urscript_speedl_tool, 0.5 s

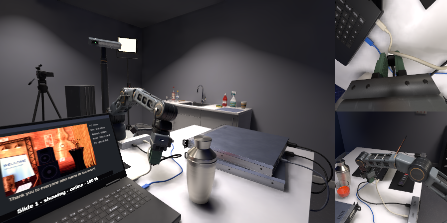R -43 291 577, -20 97 -16, -21 12 97, 19. Camera 1293, 0 18 98, 100 -3 0

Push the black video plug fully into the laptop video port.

speedl(in_tool([-0.006, -0.002, -0.013, -0.01, -0.05, 0.10]), a=5)
rq_move(255)
